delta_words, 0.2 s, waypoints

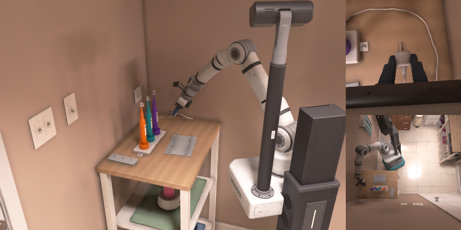R -5 807 1683, -51 84 18, 35 1 94, 25. Base. Camera 884, -1 44 90, 100 2 0

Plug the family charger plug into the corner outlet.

R left 44 up 34 away 8 ccw 1 close 23
